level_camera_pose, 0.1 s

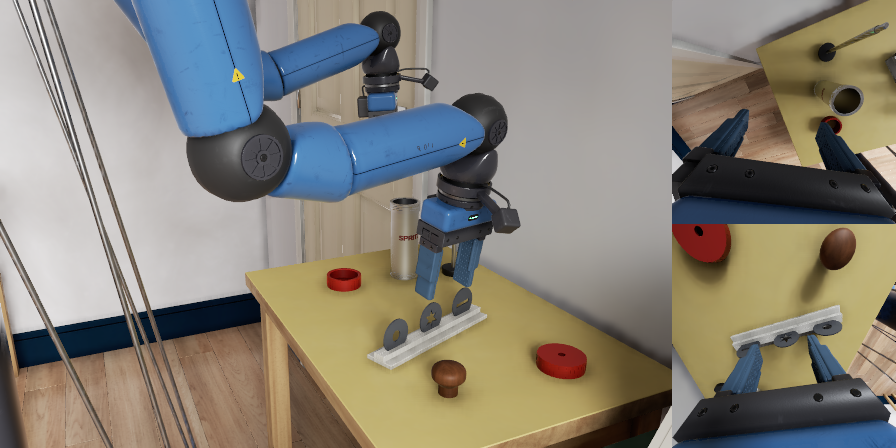R 145 328 779, -11 99 13, -80 -1 -60, 64. L 91 222 1136, 6 100 3, -13 4 -99, 94. Camera 421, 0 30 95, 100 2 0
R536582445489599513420499440064 L523555534506600503487504401094

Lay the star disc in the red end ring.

R536586445489598513426500432064
